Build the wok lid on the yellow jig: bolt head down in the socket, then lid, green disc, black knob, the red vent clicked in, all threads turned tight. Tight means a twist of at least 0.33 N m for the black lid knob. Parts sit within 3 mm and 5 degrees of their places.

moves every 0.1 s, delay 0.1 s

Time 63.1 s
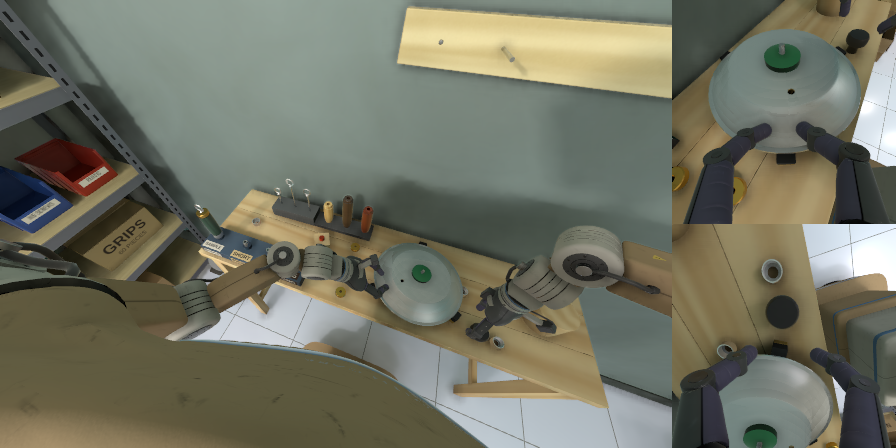C553 R588649286500600500435500424057t500463646i500537647e620556252 L533653314574566512516500401026t500521646i500479647e431607279 E521553

R507506494
R513513489
R517518486
R515519488
R509517493
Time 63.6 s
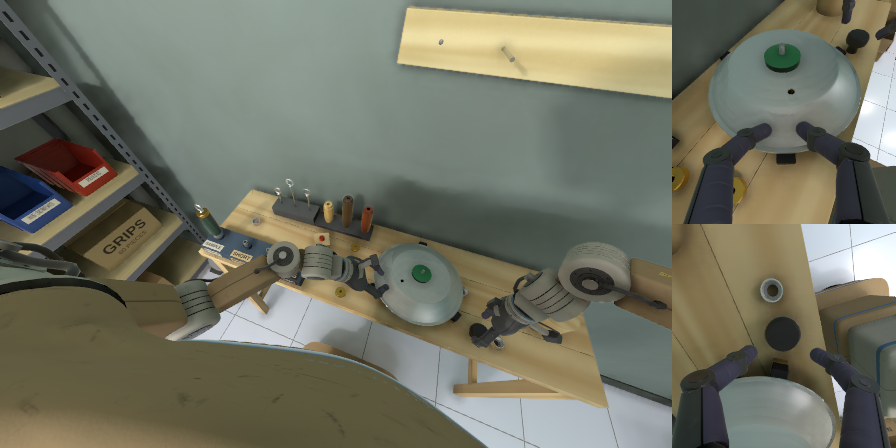C553 R594656282500600500435500424057t500463646i500537647e622558247 L533653314574566512516500401026t500521646i500479647e431607279 E521553

R503514497
R500511499
R499506499
hold
hold
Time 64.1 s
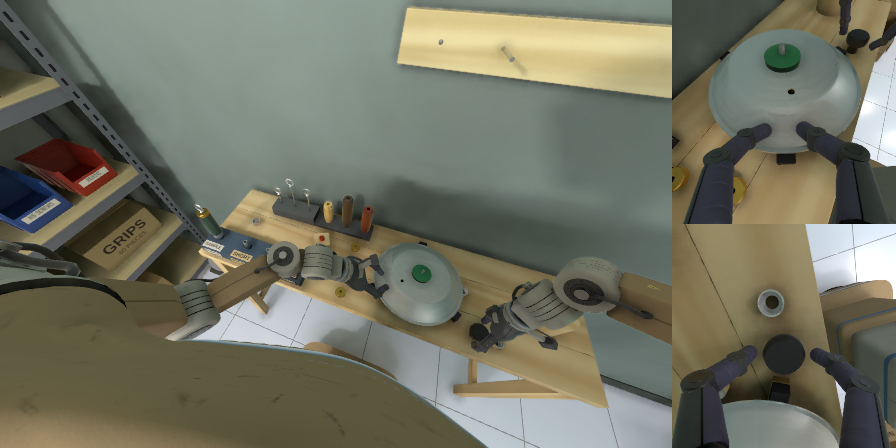C553 R595662281500600500435500424057t500463646i500537647e622562246 L533653314574566512516500401026t500521646i500479647e431607279 E521553

hold
Rt500505500i500495500
hold
Rt500505500i500495500
Rt500505500i500495500
Rt500505500i500495500
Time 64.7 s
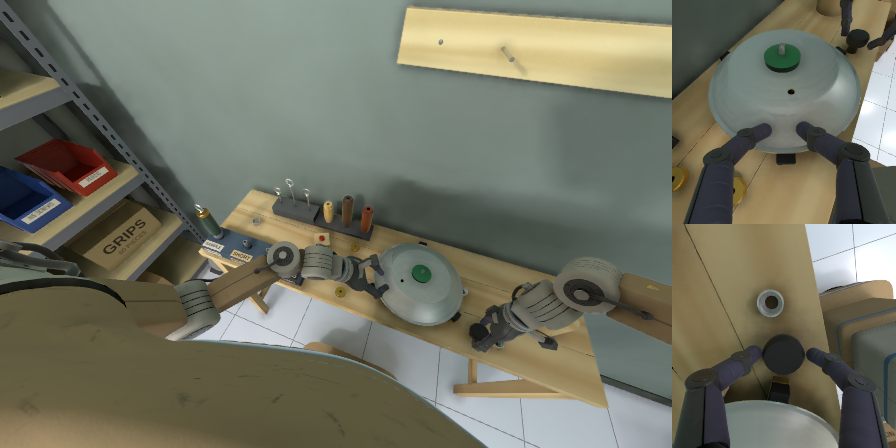C553 R595662281500600500435500424049t500467646i500532647e622562245 L533653314574566512516500401026t500521646i500479647e431607279 E521553

Rt500505500i500495500
Rt500501500i500499500
Rt500510497i500484496
Rt500521493i500470489
Rt500528489i500460482
hold
Rt500527489i500460482
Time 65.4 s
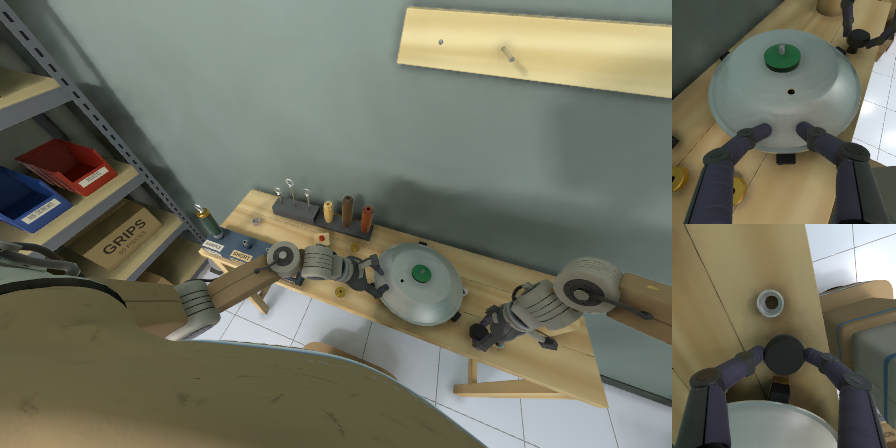C553 R595662281500600500435500424038t500473646i500528646e622562245 L533653314574566512516500401026t500521646i500479647e430607279 E521553

hold
hold
R499496499
R499492500500498499500
R498487501500491499500e501489505
R496483502500481500500
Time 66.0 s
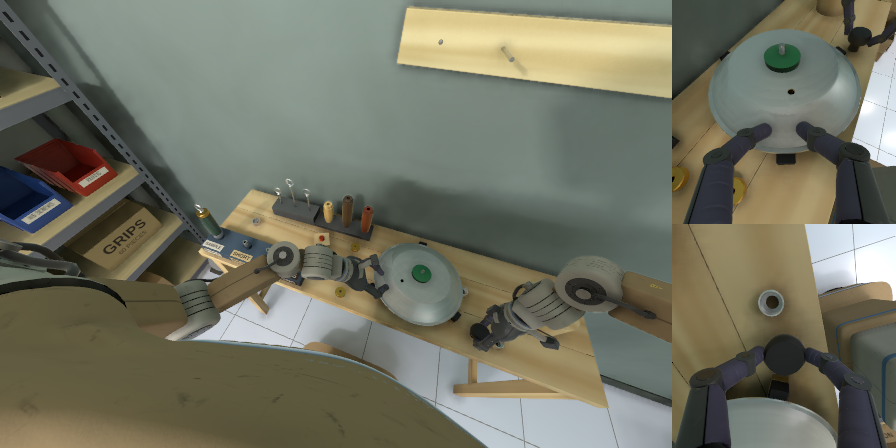C553 R595661281500600500437500422038t500473645i500528646e622561246 L533653314574566512516500401026t500521646i500479647e430607279 E521553

R493479505500471500500
R490476508500464500500
R488472512499461500500
R485469514499460500500
R484468515500460500500
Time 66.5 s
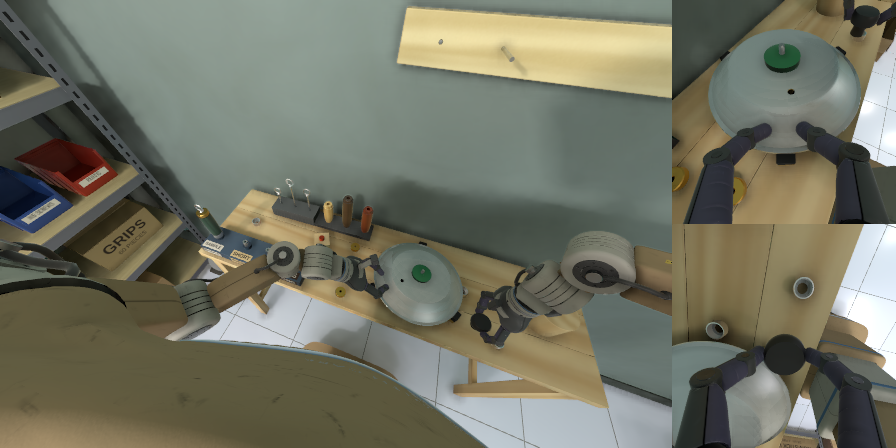C553 R591649286500600500490500400038t500473645i500528646e622553250 L533653314574566512516500401026t500521646i500479647e430607279 E521553

R483467516500459500500
R481469518500460499500
R479473520500460499500
R476482523500460500500e476483523
R474490525499460500500e470488525
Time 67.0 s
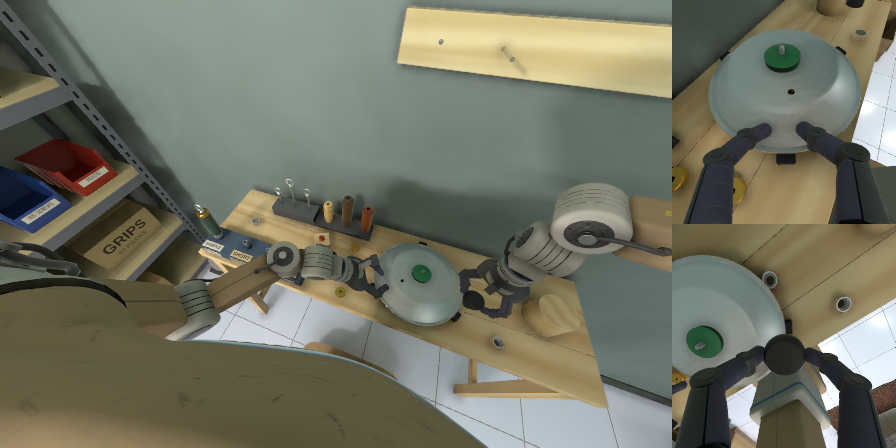C553 R583635294501600500553500415038t500473645i500528646e615542260 L533653314574566512516500401026t500521646i500479647e431607279 E521553

R474497526499460500500e466493526
R473501527500460500500
R475504525501461501500
R476505523501459500500
R481504519500459500500
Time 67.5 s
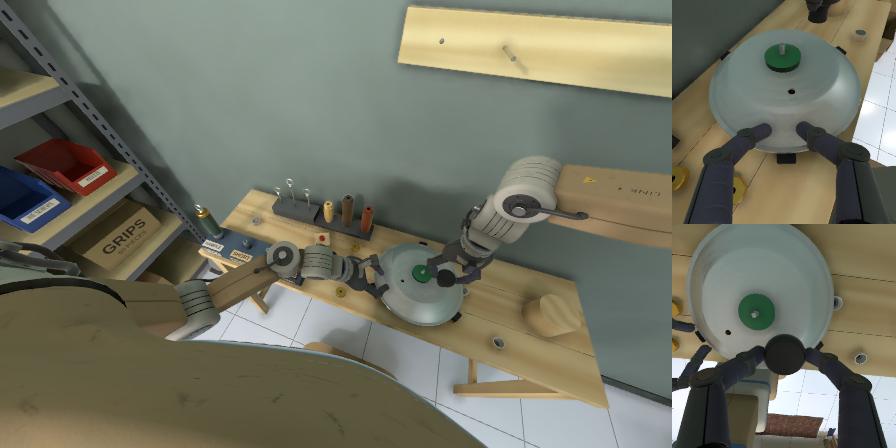C553 R569635309500600499598500478038t500473645i500528646e599538271 L533652314574566512516500401026t500521646i500479647e431607278 E521553

R485503514500461500500
R490502510501466501500
R494500505501474500500
R498499501501486500500
R499499500
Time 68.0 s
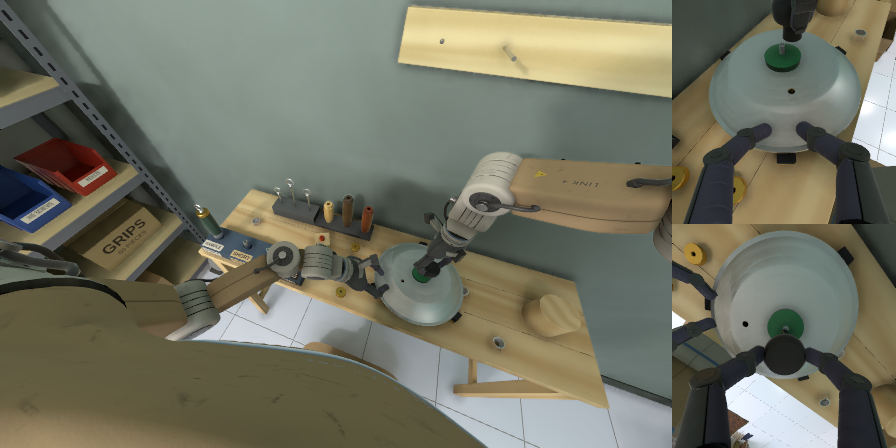C553 R563636315501600500593499536038t500473645i500528646e587537276 L533652314574566512516500401026t500521646i500479647e431607278 E521553

hold
R500499498500500500500
R500499498
R500499501
R499500503
R498501504
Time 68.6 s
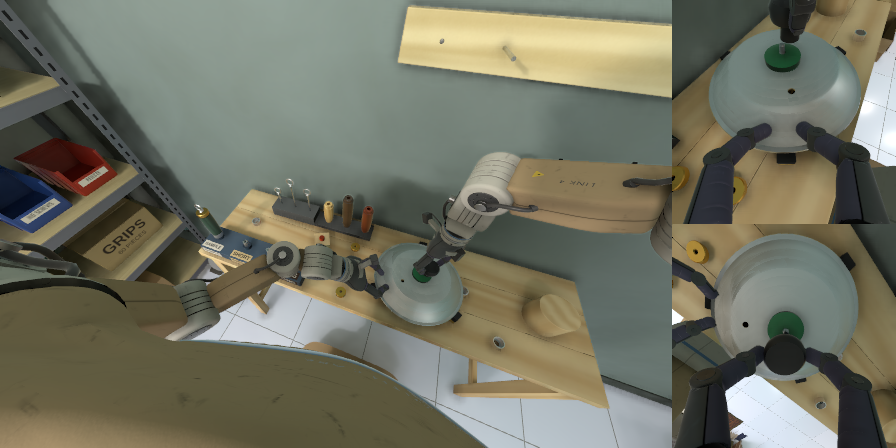C553 R563637316501600500593500537038t500473645i500528646e587537277 L533652314574566512516500401026t500521646i500479647e431607279 E521553

R498501503
R498502503500500500500
R499503503
R499503501
R500504500
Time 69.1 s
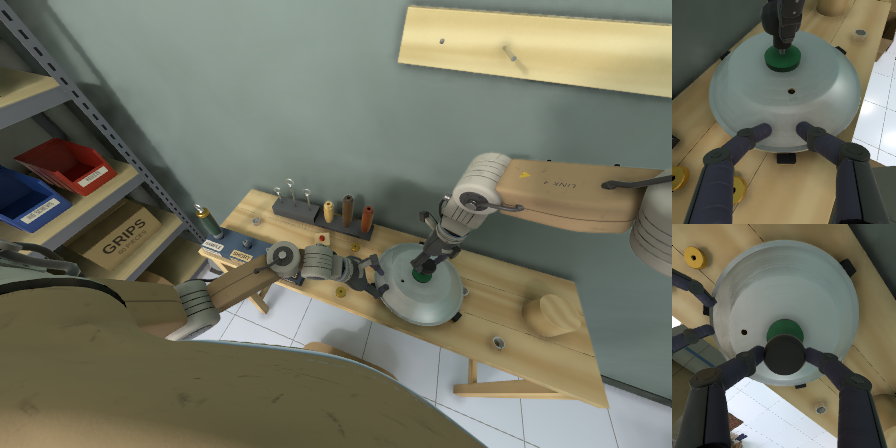C553 R562638318501600500593500537038t500473645i500528646e584539277 L533652314574566512516500401026t500521646i500479647e431607278 E521553

R500504499
R500504498
R500504498
R500498498
hold
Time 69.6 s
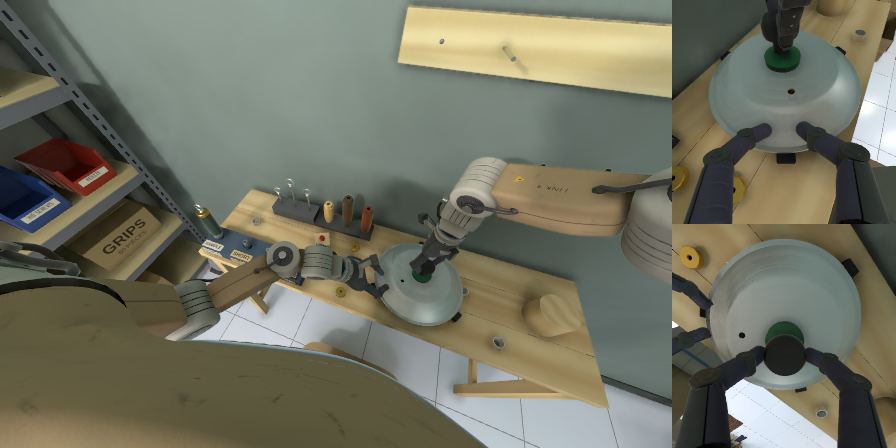C553 R562640319501600500593499537038t500473645i500528646e583541278 L533652314574566512516500401026t500521646i500479647e431607279 E521553

hold
hold
hold
hold
R500499498500508500500
R501500498500519500500t500528489i500457478
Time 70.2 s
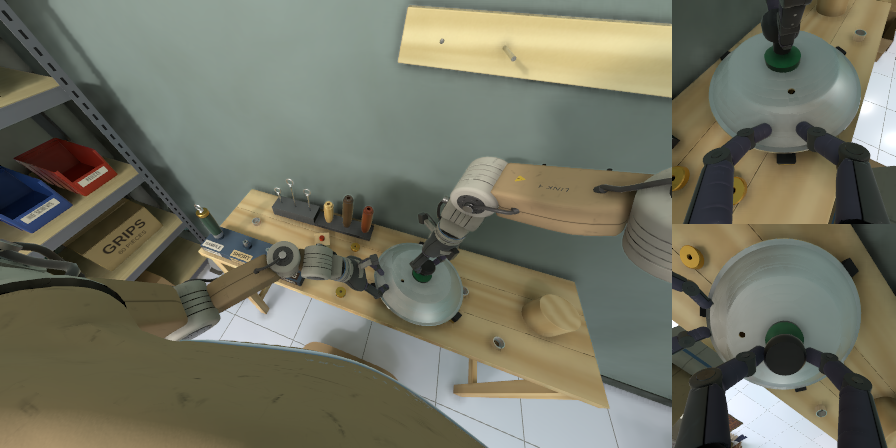C553 R562640318501600500593499537038t500473645i500528646e583540277 L533652314574566512516500401026t500521646i500479647e431607278 E521553

R501500498500535500500i500456478
R500500498500548500500t500529489
R500500498500554500500
R500500498500556500500
R500500498500557500500
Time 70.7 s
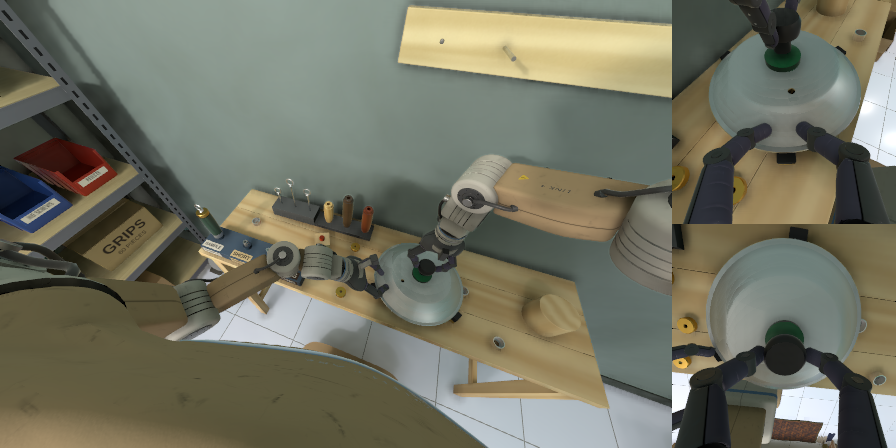C553 R562640319500600499596499474038t500473645i500528646e584544277 L533652314574566512516500401026t500521646i500479647e431607278 E521553

R500500498500557500500
R500500498500557500500e499505500
R500500498500557499500
R499500498500557499500e496500501
R499500498500557500500e497499502
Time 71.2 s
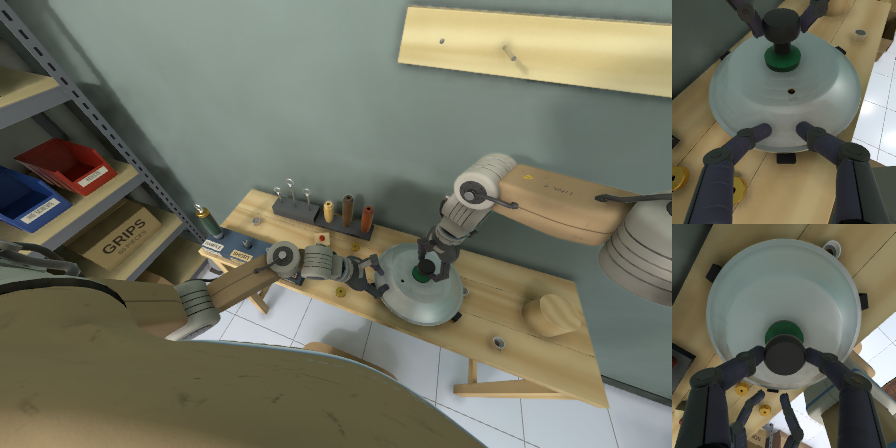C553 R562640319500600499519499402038t500473645i500528646e585548276 L533652314574566512516500401026t500521646i500479647e431607279 E521553

R500500498500557500500
R500500498500556499500e497502500
R500500498500557499500e496500501
R499500498500557500500e497500502
R499500498500557500500e498502500
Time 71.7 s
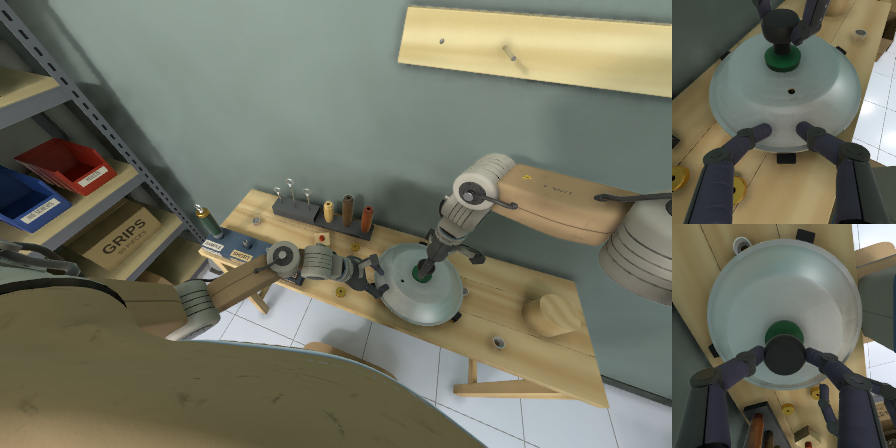C553 R562640319501600499427500432038t500473645i500528646e585548276 L533652314574566512516500401026t500521646i500479647e431607279 E521553

R499500498500557500500e498501500
R499500498500557500500e498500500
R499500499500557500500
R499500499500557500500e497502501
R499500499501556500500e499499501
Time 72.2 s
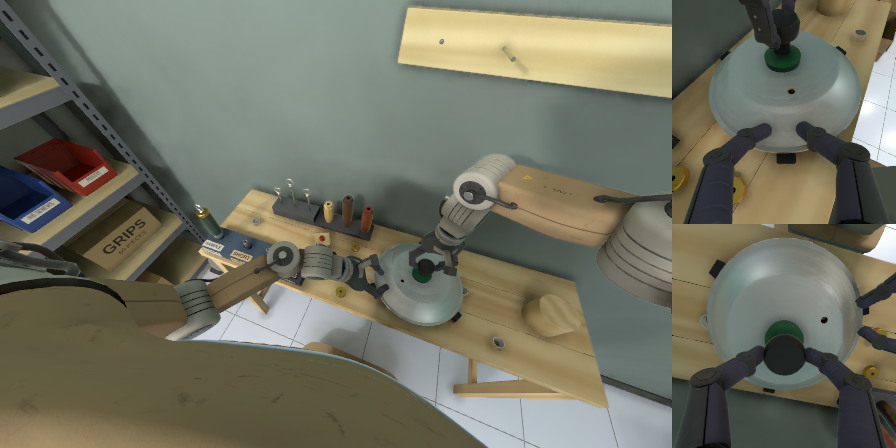C553 R562641319500600499404500526038t500473645i500528646e585549276 L533653314574566512516500401026t500521646i500479647e431607279 E521553

R499500498501556499500
R500500499500556500500e498503500
R500500499500557500500e496500502
R500500499500557500500e497499501
R499500499501557500500
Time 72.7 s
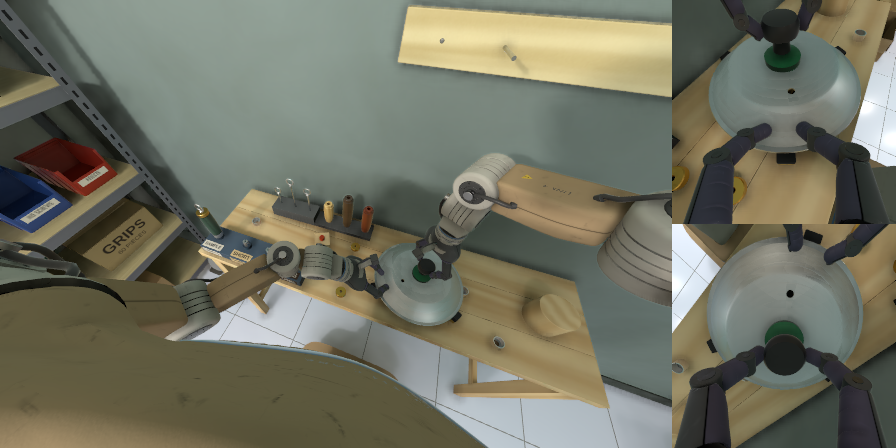C553 R562640318501600499471501596038t500473645i500528646e585548276 L533652314574566512516500401026t500521646i500479647e431607279 E521553

R500500499501556500500e500507499
R500500498501556500500 L500502499
R500500498500551499500t500522492i500465485 L500504499
R500499498500526500500t500508498i500487497 L500506498
R500499498500496500500t500499500i500501500 L500506498500500501500
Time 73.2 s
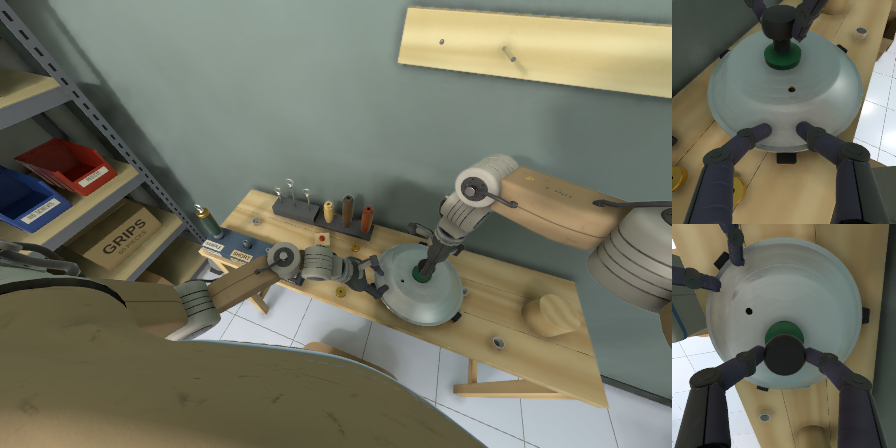C553 R562641318500600499560500580038t500473645i500528646e585552276 L533654314574566512516500401026t500521646i500479647e431607278 E521553

R500499498500467500500t500497500i500503500 L500506499
R500499499500451500500t500495500i500504500 L500505499
R500499499500443501500t500493500i500506500e497488504
R500499499500443501500i500504500
R501498498500442500500t500497500
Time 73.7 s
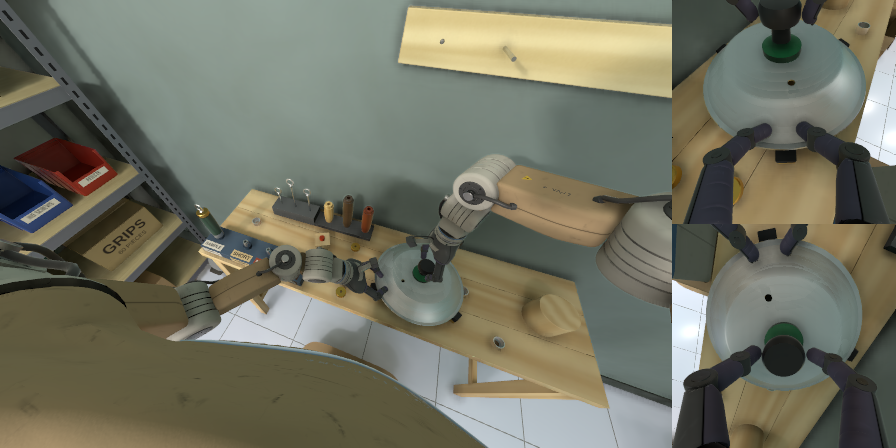C553 R562641319500600499493501600051t500466646i500534646e585549276 L533656314574567512516500401026t500521646i500479647e432607278 E521553

R500498498500442500500
R500498499500441500500 Lt500501500
R500499499500442501500e495488502 L500501499
R501498499500441501500
R501498498500442500500 Lt500500499
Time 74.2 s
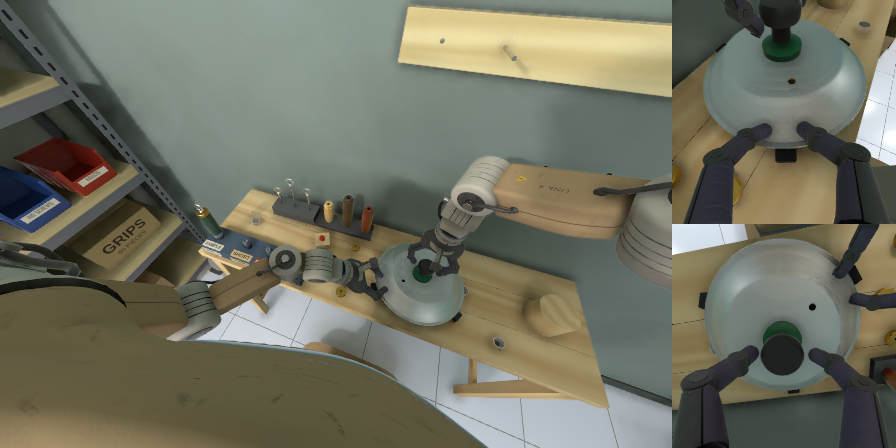C553 R562641318500600499411500545054t500464645i500535646e584543277 L533656314573567512516500401026t500522646i500479647e431608278 E521553

R500499498500441500500e495494501
R500499499500442500500e497501501
R500499499500443501500
R500499498500442501500e499500501 Lt500500501
R500498498500441500500e500504500
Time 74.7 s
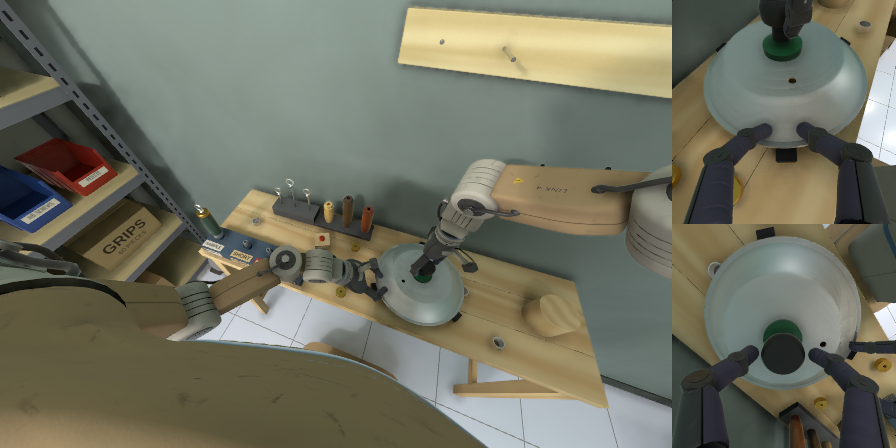C553 R562641318500600499417499445054t500464645i500535646e582540278 L533657314573567512516500401026t500522645i500480646e431608278 E521553

R500498499500442500500
R500499499500442500500e498502500 Li500499500
R500499499500442500500
R501499498500442501500e500501500
R500498498500442501500e500501501
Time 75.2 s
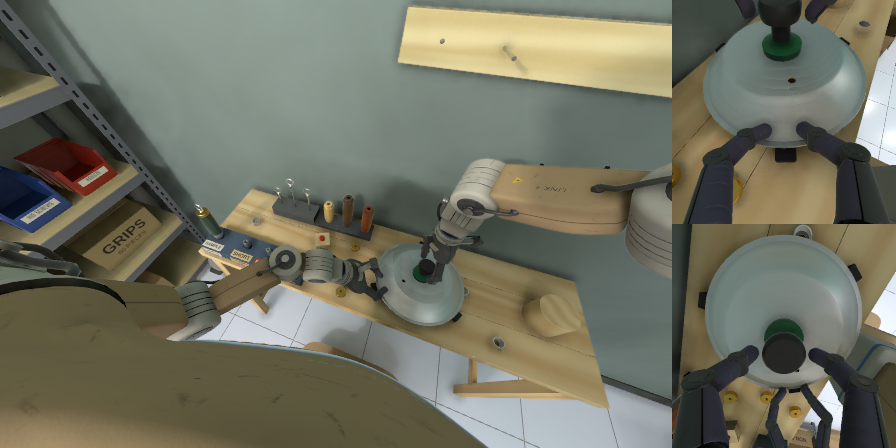C553 R562641318500600499506499400054t500464645i500535646e582539278 L533657314573567512516500401026t500521646i500479646e431608278 E521553

R501499499500443500500e499503500
R500499499500442500500e497501500
R500498499500441501500e499501500
R500498499500441501500e498499500
R501499498500441500500e499502500
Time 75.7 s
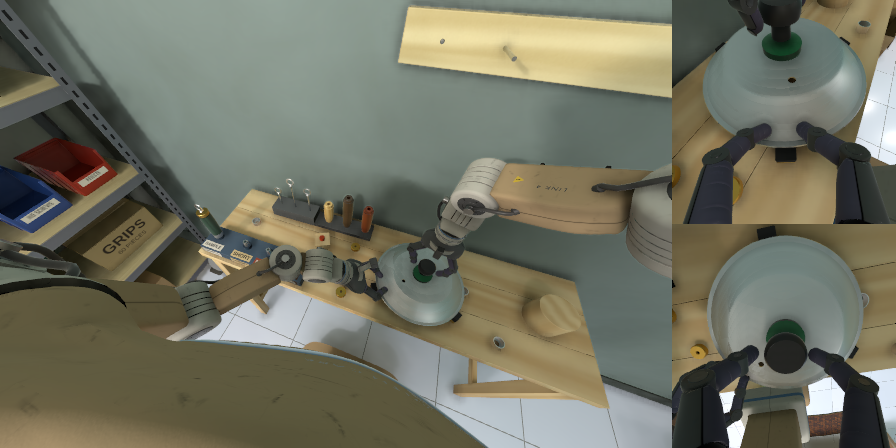C553 R562641318500600499589499454054t500464645i500535646e582539278 L533657314573567511516500401026t500522646i500479646e432608278 E521553

R500499498500441500500t500504500i500495500
R500499499500442501500e496496501
R500498499500445501500t500504500i500495500 Li500501500
R501498498500464501500t500504500i500495500
Rt500504500i500501500
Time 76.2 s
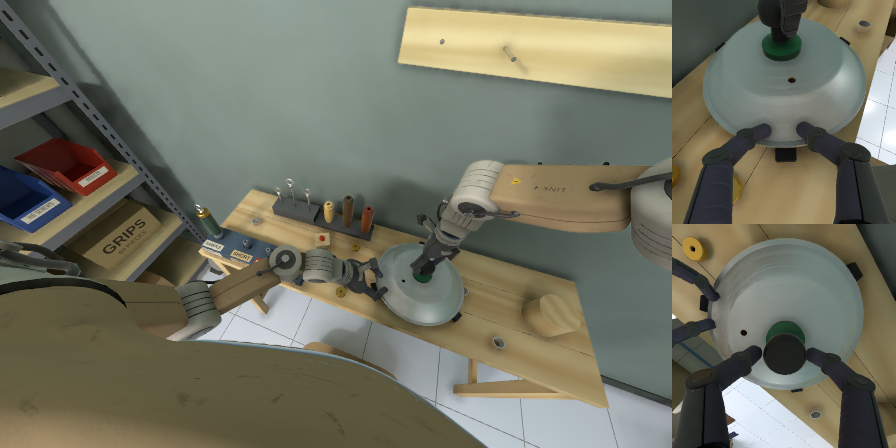C553 R562641318500600499587500550046t500468646i500531647e581537278 L533657314573567511516500401026t500521646i500479646e432608278 E521553

R500499499500498500500t500504500i500501500
Rt500504499i500492498
Rt500514496i500473492 Li500501501
Rt500524491i500459483
Rt500528488i500457479
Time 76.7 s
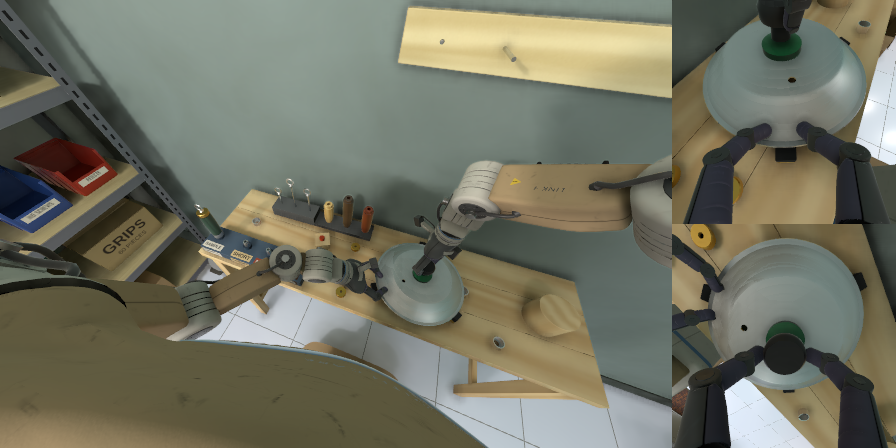C553 R562641318500600499584500554040t500472645i500528646e581537278 L533657314573567511516500401026t500522646i500479647e432608278 E521553

R501499498t500530488i500457479
hold
Lt500500499
hold
Li500499500
hold
R501499498500505500500 Lt500500501
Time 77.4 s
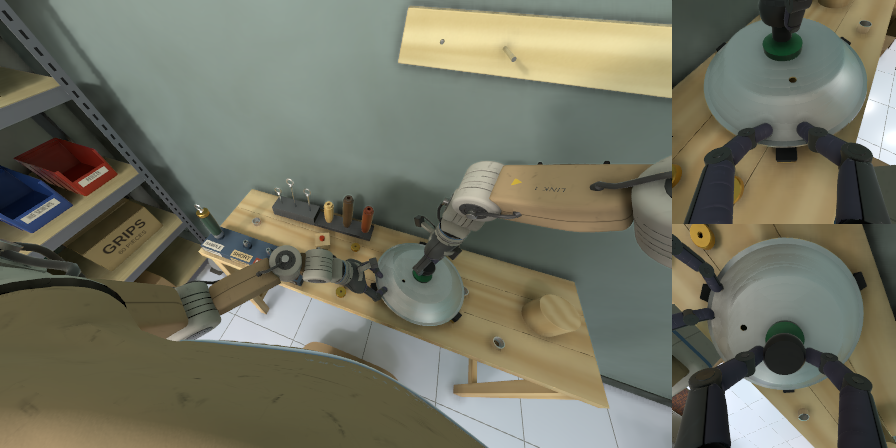C553 R562641318500600499584500554038t500473645i500528646e581537278 L533657314573567512516500401026t500522645i500480647e431608278 E521553

R501499498500512500500 L501500498i500499500
R501500499501526500500
R500500499501543499500
R501500499500554499500
R501500499500558500500
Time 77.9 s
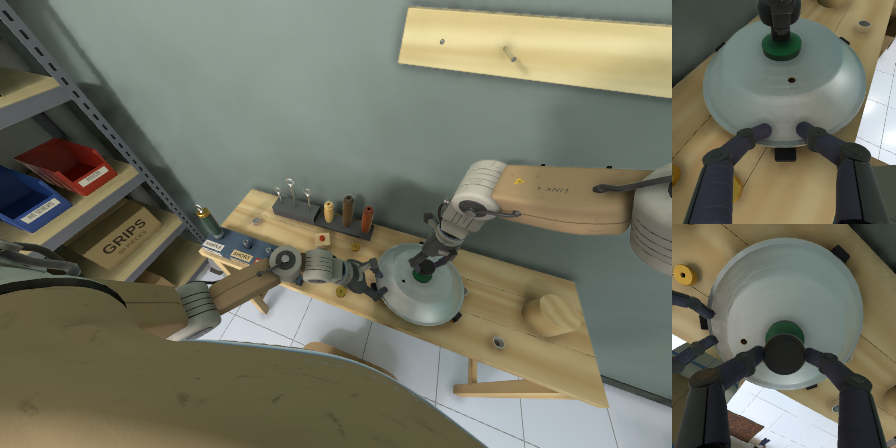C553 R562641319500600500599500511038t500473645i500528646e583539278 L533657314573567512516500401026t500521646i500479646e432608278 E521553

R501500498500558500500
R501500498500559499500
R501500498500558499500
R501500498500559499500
R501500498500558499500
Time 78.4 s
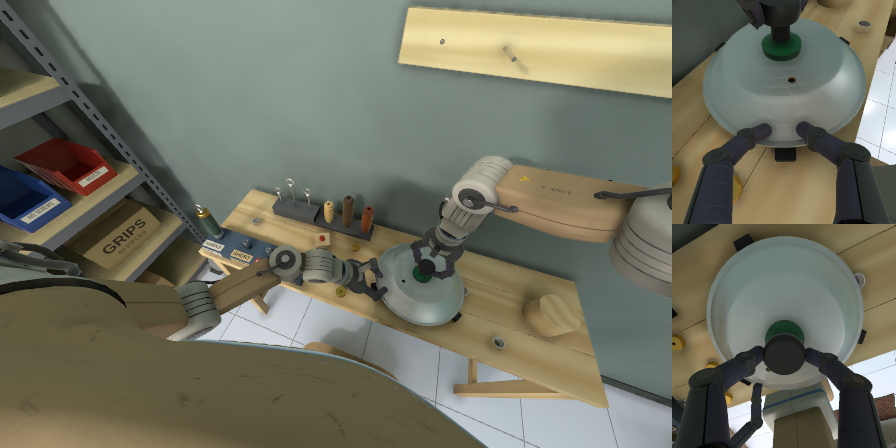C553 R562641319500600500568500426038t500473645i500528646e585545277 L533657314573567511516500401026t500521646i500479646e432608278 E521553

R501500498500558500500e500508499
R500500497500559500500e499503500
R500500497500558500500
R500500498500557499500e496502501
R500500498499557500500e496499501 Li500500501
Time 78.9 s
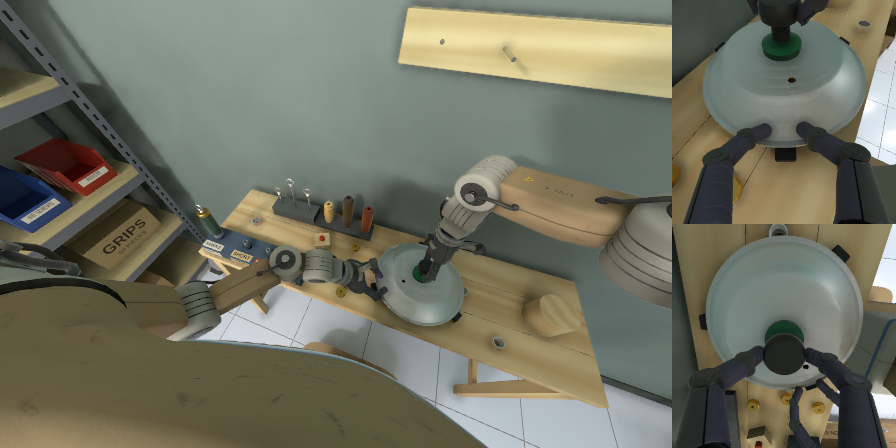C553 R563641319500600500460500408038t500473645i500527646e586549276 L533657314573567511516500401026t500521646i500479646e432608278 E521553

R500500498500557500500e497499501
R500500498500559500500e498501500
R500500498500558500500e498501500
R500500498500557500500e498501500
R500500498500558500500e498500500
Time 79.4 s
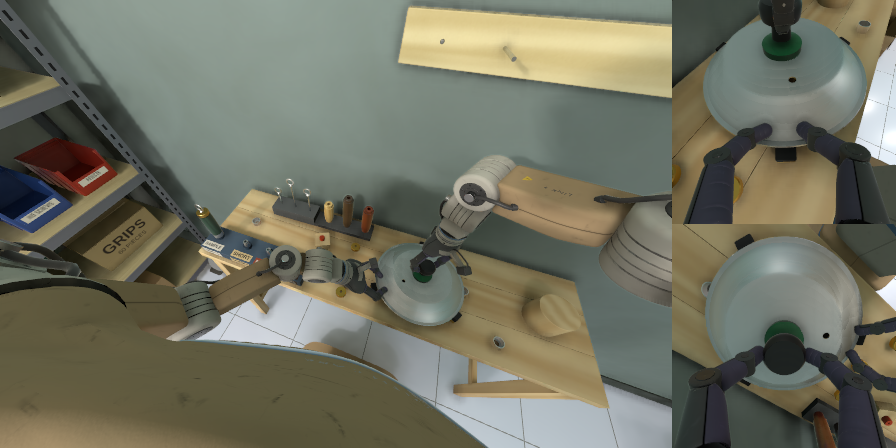C553 R563641319500600500401500488038t500473645i500528646e585548276 L533657314573567512516500401026t500522646i500479647e432608278 E521553

R500500498500558500500e498501500 Li500499500
R500500498500559500500e498502501
R500500498500558500500e498501501
R500499498500557500500
R500500499500558500500e497503501
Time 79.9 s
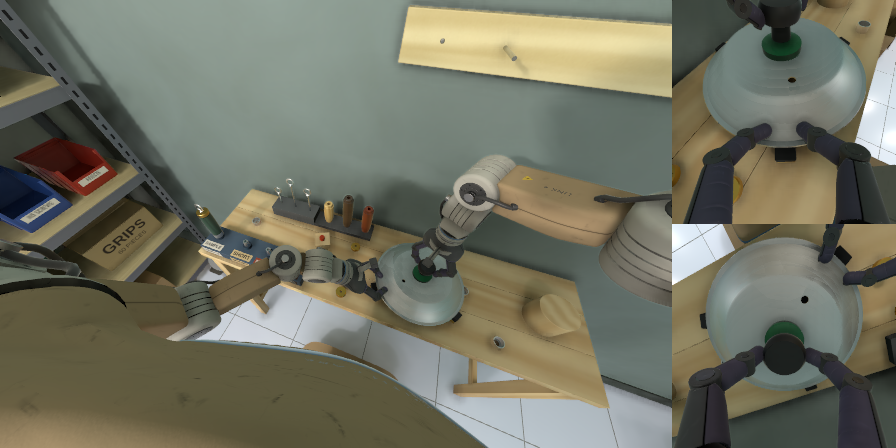C553 R563641318500600499432501573038t500473645i500528646e585548276 L533657314573567512516500401026t500521646i500479647e432608278 E521553

R500500499500558500500e498500500
R500499499501557499500
R500500499501558499500
R500500499500558500500 Lt500500499
R500499499500541500500t500515496i500477493
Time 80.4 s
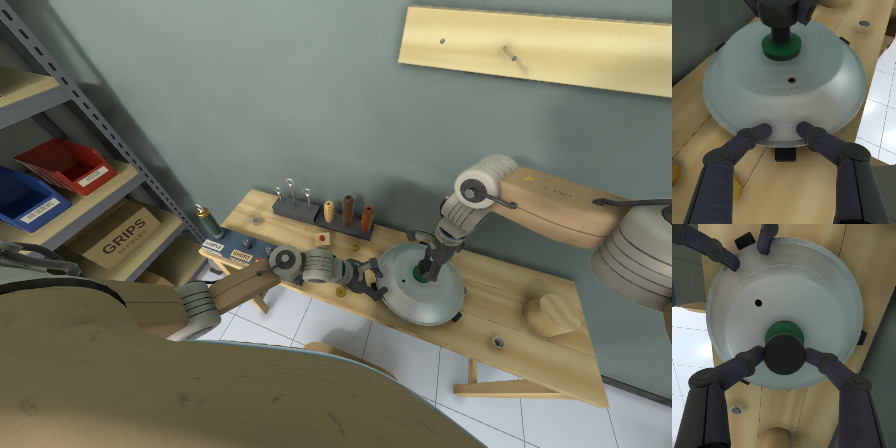C553 R563641319500600499538501593038t500473645i500527646e585551276 L533657314573567511516500401026t500521646i500479646e432608278 E521553

R500499499501512500500t500499500i500499500
R500498498501480500500t500498500i500502500 Li500499501
R500498498500457500500t500496500i500504500e498487502 Lt500498500i500504499
R500499499500445500500t500495500i500506500e496481504 Lt500493498i500512496
R500499499500443500500t500495500i500506500 Lt500488496i500519493
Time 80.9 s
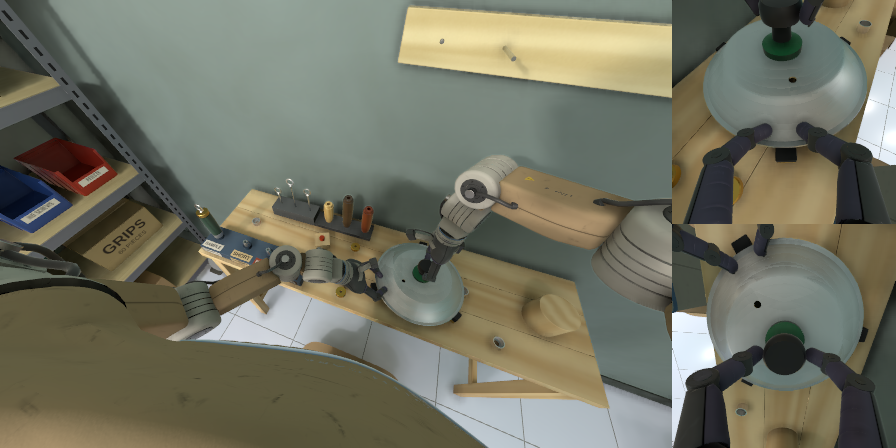C553 R562641318500600499523501597046t500469645i500531646e585551276 L533657314573567512516500401024t500521645i500480646e431608278 E521553

R500498498500442501500i500503500 L501500499i500515495
R500498499500441501500 Lt500505502i500490504
R501498499500443500500t500499501 Lt500510504
R500498498500441500500 Lt500510504
R500499498500442500500 Lt500508503i500491503
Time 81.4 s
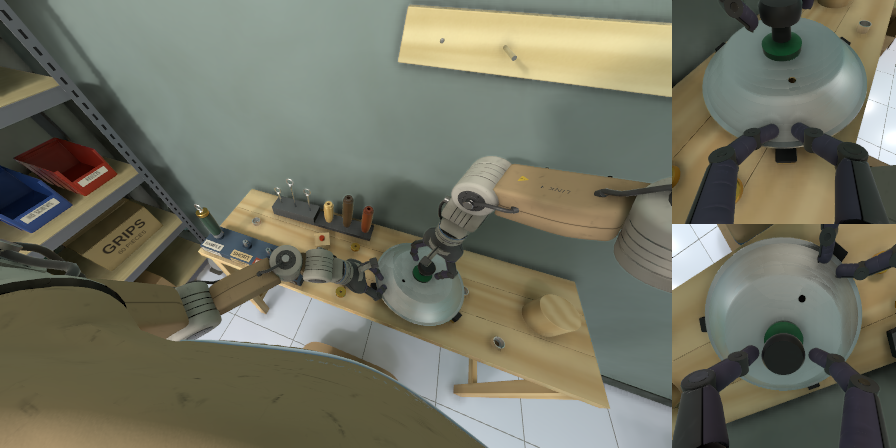C553 R562641318501600500428501569054t500464646i500535646e584544277 L533657314573567512516500401016t500517645i500485645e432608278 E521553

R501499499500443501500 Lt500506502i500492502
R501499498499442501500 Lt500506502i500492502
R501498499500441500500e497498501 Lt500507502i500491502
R500499499500441500500e498503500 Lt500508502
R501499498500443500500e499503501 Li500495501
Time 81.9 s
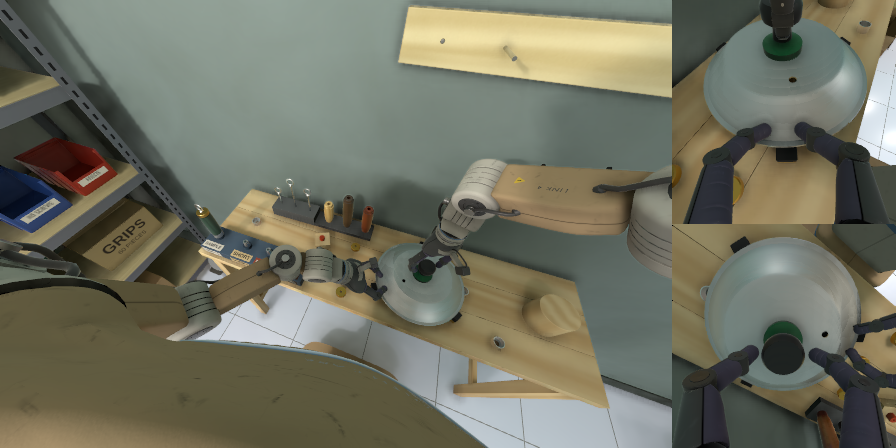C553 R562641318500600499402500482054t500464646i500535646e583539278 L533657314573567512516500401025t500520645i500478647e432608278 E521553

R501499498500442501500 Lt500507502i500501500
R501498498500442501500e499499501 Lt500507502i500503499
R500499498500442500500e499503499 Lt500507502i500504499
R500499499500443500500e498505500
R500499499500442501500e499503500 Lt500508503
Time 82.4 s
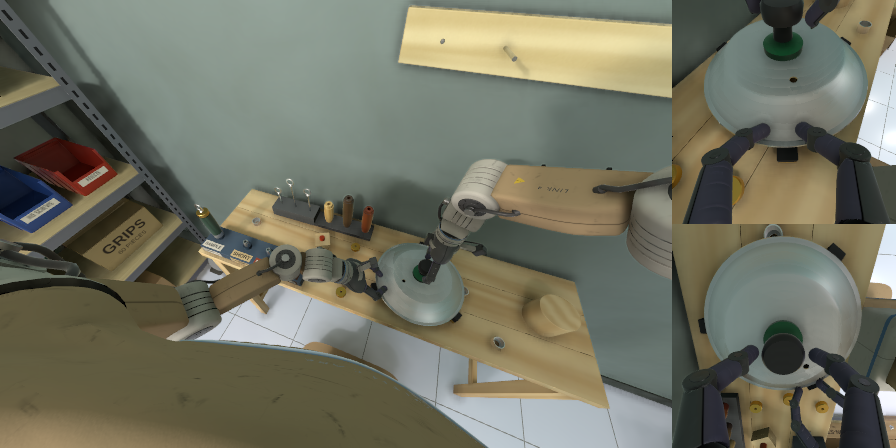C553 R563641318501600499475499403054t500464646i500535646e583540278 L533657314573567512516500401026t500520645i500478647e432608278 E521553

R501499498500441501500e499500501
R501499498500442500500e498501500
R501498499500441500500e497500500 Lt500508502
R500499498500441501500e499501500
R500499498500442501500e500502499 Lt500509502
